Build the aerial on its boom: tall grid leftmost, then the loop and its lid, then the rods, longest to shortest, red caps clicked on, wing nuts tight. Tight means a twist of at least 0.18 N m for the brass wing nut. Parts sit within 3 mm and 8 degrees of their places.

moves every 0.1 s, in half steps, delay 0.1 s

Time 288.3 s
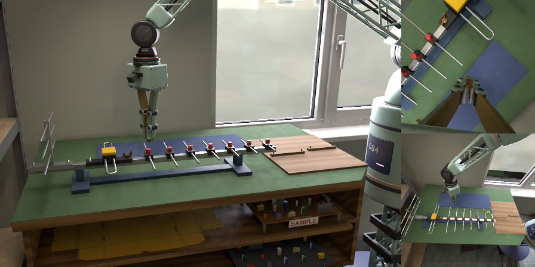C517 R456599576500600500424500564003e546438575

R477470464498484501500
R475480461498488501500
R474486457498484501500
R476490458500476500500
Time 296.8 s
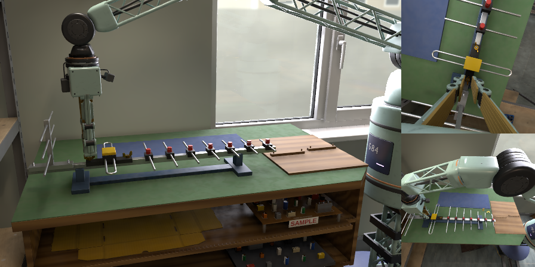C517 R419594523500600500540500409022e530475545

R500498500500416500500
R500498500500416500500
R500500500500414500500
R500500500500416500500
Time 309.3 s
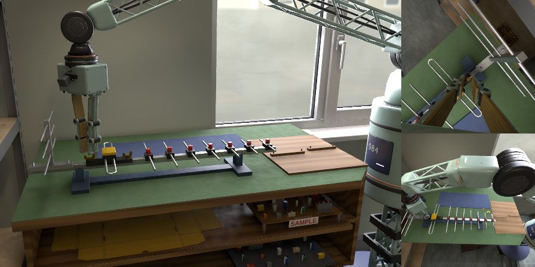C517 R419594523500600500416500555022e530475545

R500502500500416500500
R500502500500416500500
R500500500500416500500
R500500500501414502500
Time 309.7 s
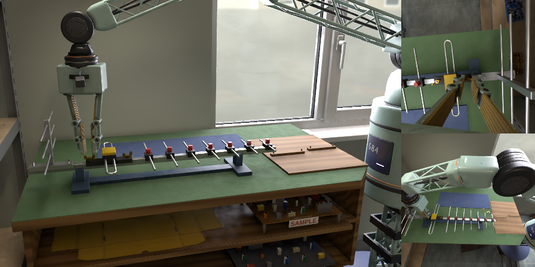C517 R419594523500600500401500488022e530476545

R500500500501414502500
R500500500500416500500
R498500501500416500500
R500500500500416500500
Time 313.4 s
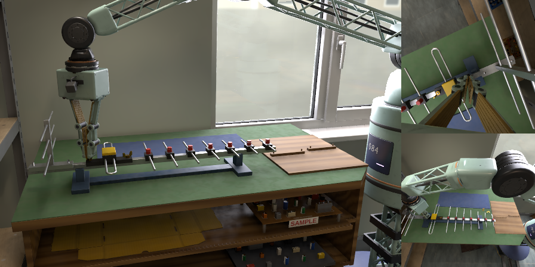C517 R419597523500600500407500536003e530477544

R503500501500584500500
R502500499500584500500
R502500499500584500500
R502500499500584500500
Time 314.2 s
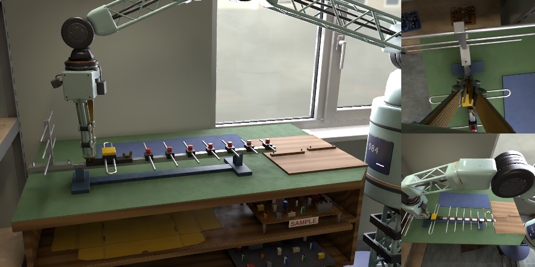C517 R419597523500600500506500600003e530477544

R502500499500584500500
R502500499500584500500
R502500499500584500500
R502500499500584500500
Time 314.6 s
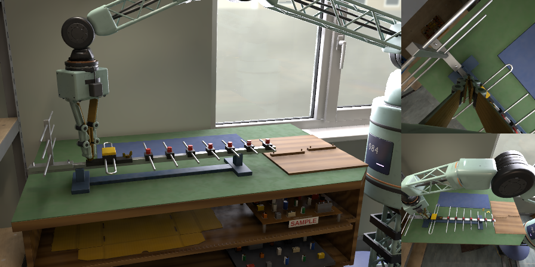C517 R419597523500600500563500578003e530477544

R502500499500586500500
R502500499498586501500
R502500499500584500500
R502500499499584498500
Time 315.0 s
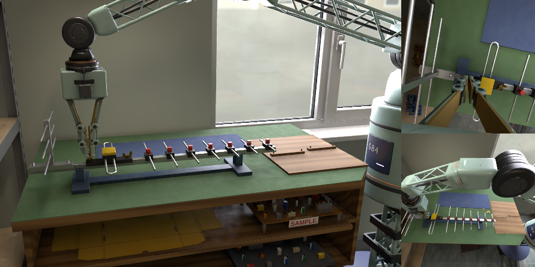C517 R419598523499600500597501526003e530477545

R502500499499584498500
R502500499500584500500
R502500499498584501500
R502500499500586500500
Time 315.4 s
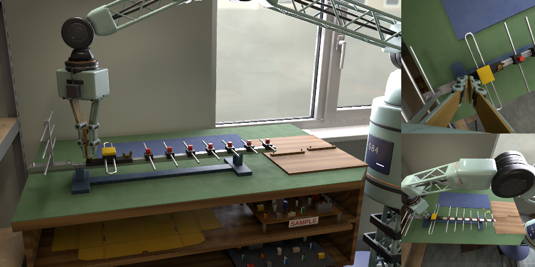C517 R419598523500600500594500465003e530477544

R502500499500586500500
R502500499498584501500
R500500500498584501500
R500500500497566499500
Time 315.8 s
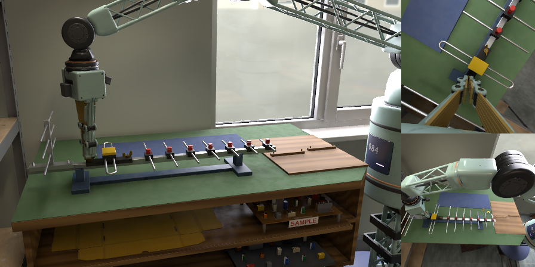C517 R419598523500600500555501417003e530477544

R500500500500532500500
R502500499500508500500
hold
hold
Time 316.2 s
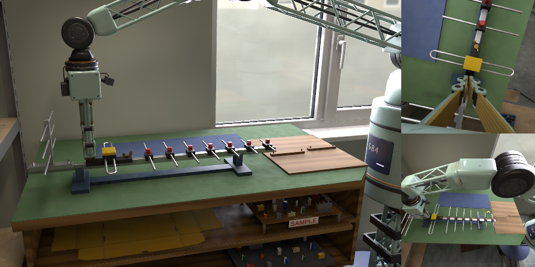C517 R419598523500600500535500406003e530477544

R500500500500500500516
hold
hold
hold
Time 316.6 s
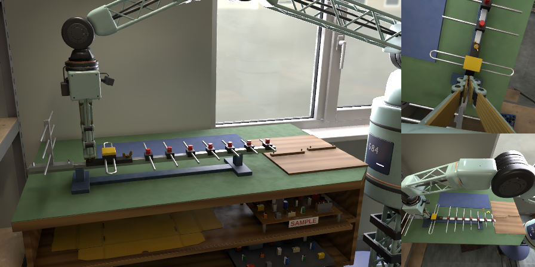C517 R419598523500600500535500406009e530477544

hold
hold
R500494500
R500484500
R500480500500480500500
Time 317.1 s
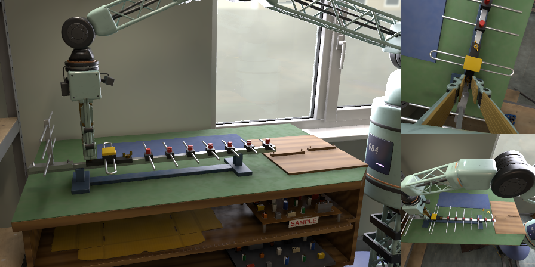C517 R419597523500600500535500406022e530477545

R500484500500448500500
R500494500500424500500
R500498500500416500500
R500500500500414500500
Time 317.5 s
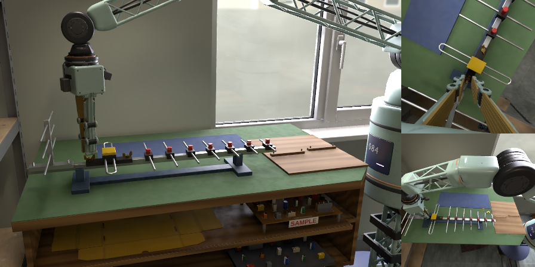C517 R419594523500600500563500422022e531475545

R500500500500416500500
R500498500500416500500
R500500500500416500500
R500500500500414500500
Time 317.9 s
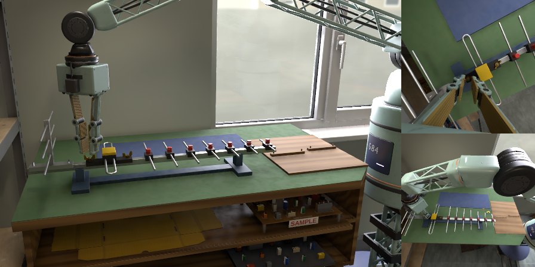C517 R419594523500600500597500474022e531475545

R500500500500416500500
R500500500500416500500
R500500500500416500500
R500500500500416500500
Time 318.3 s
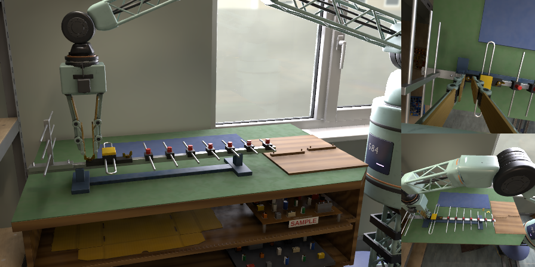C517 R419594523500600500593500536022e531475545

R500500500500414500500
R500500500502414499500
R500500500502416499500
R500502500500416500500
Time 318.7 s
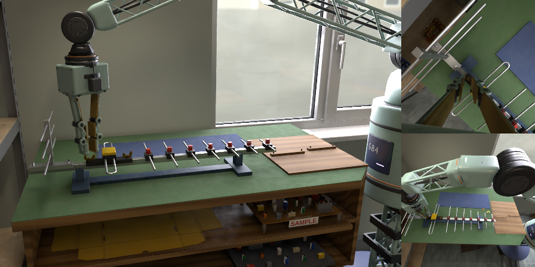C517 R419594523500600500554500584022e530475545

R500502500500416500500
R500500500500416500500
R500500500500416500500
R501500502500416500500
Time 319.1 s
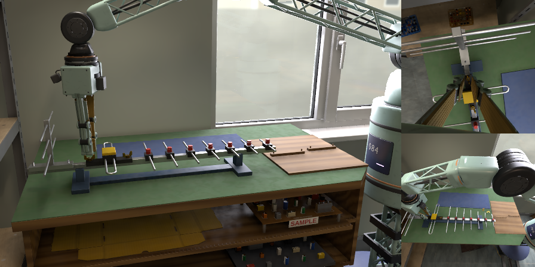C517 R419594523500600500495500600022e530476545

R500500500500416500500
R500500500500416500500
R500500500500416500500
R500500500500416500500
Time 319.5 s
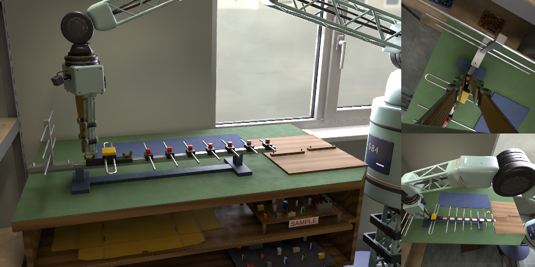C517 R419594523500600500437500578022e530476545

R500500500500416500500
R500500500500414500500
R500502500500414500500
R500500500500416500500
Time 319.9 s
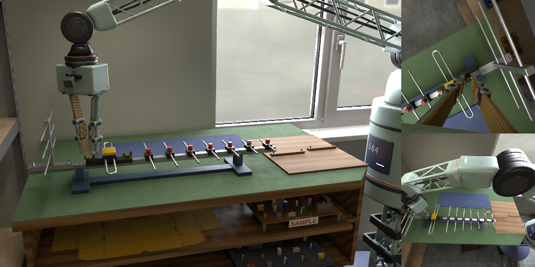C517 R419594523500600500403500526022e530476545

R500500500500416500500
R500500500500416500500
R500500500500416500500
R500500500500416500500
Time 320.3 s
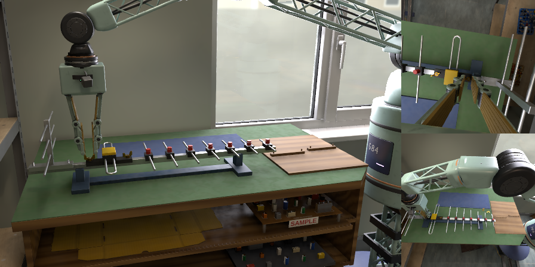C517 R419594523500600500406500465022e530476545

R500500500500414500500
R500500500500416500500
R500500500500416500500
R500500500500416500500
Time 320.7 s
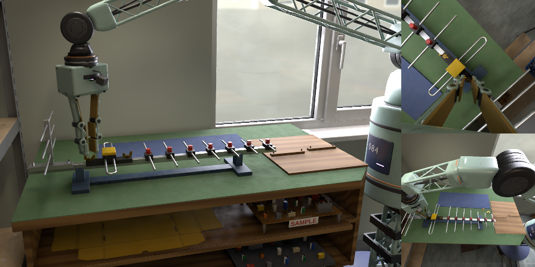C517 R419594523500600500445500417022e530476545

R500502500500416500500
R500504500500434500500
R500510500500466500500
R500514500
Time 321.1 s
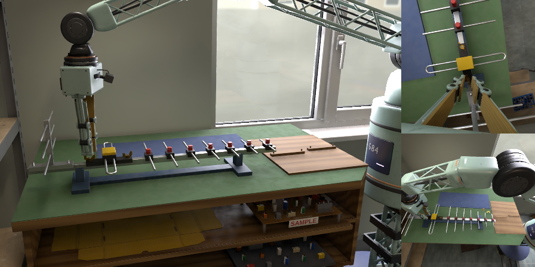C517 R419594523500600500499500400022e530476545

R500516500
R500512500
hold
hold
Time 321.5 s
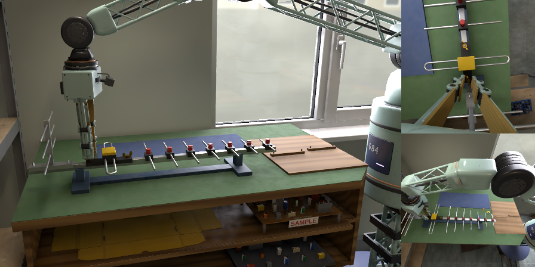C517 R419597523500600500503500400022e530478544

hold
hold
R500500500500500500478
hold
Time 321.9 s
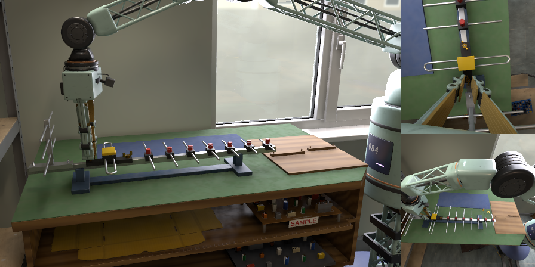C517 R419598523500600500503500400022e530478544

hold
hold
hold
hold
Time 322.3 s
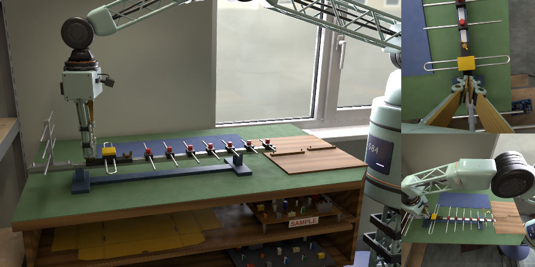C517 R419598523500600500503500400003e530478544

R500500500500506500500
R500500500500534500500
R500500500500566500500
R500500500500582500500
R500500500500586500500
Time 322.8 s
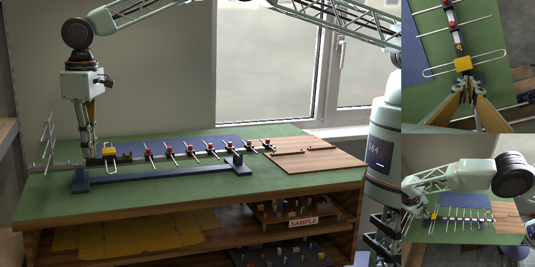C517 R419598523500600500487500401003e530477544

R500500500500586500500
R500500500500584500500
R500500500500584500500
R500500500500584500500
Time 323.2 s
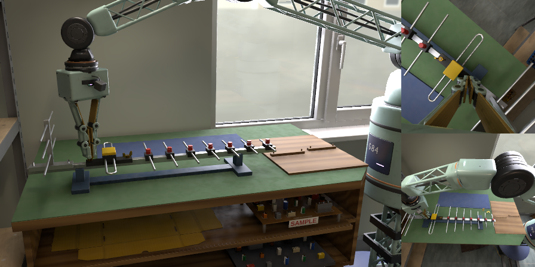C517 R419598523500600500431500428003e530478544

R501500502500586500500
R501500502500586500500
R501500502500584500500
R502500499500584500500
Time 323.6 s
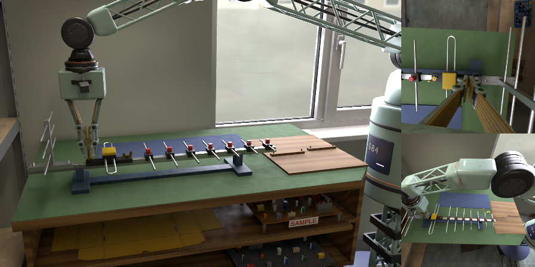C517 R419598523500600500400500490003e530477545

R503500501500584500500
R503500501500584500500
R503500501499584498500
R503500501499586498500
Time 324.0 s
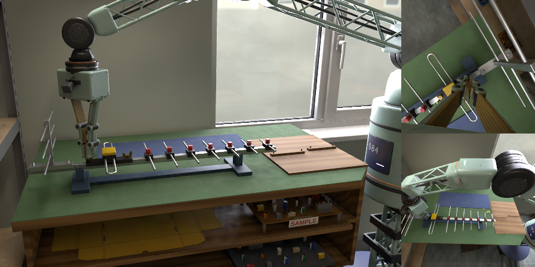C517 R419598523499600500410499543003e530477544

R503500501500586500500
R503500501500586500500
R503500501500584500500
R503500501499584498500
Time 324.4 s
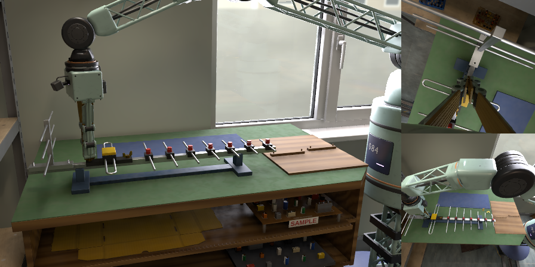C517 R419598523500600500453499588003e530477544

R503500501500584500500
R503500501500584500500
R502500499500584500500
R502500499500586500500
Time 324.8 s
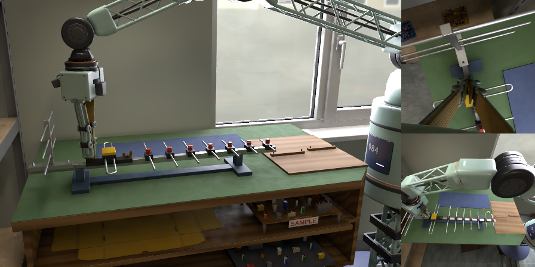C517 R419598523500600500520500598003e530477545

R502500499500586500500
R502500499500584500500
R502500499500584500500
R502500499500584500500
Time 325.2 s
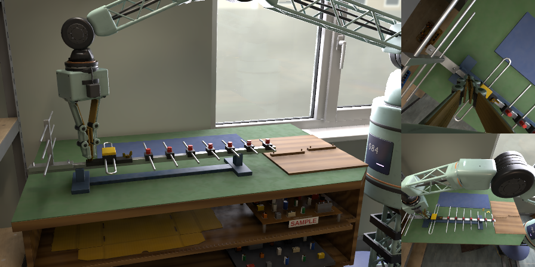C517 R419598523500600500569500573003e530478545

R502500499500584500500
R502500499500586500500
R502500499500586500500
R502500499500584500500
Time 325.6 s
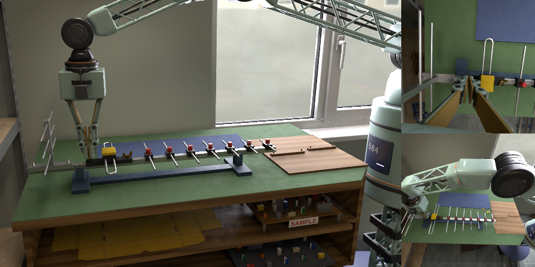C517 R419598523500600500599500511003e530477545

R502500499500584500500
R502500499500584500500
R502500499500584500500
R502500499500584500500
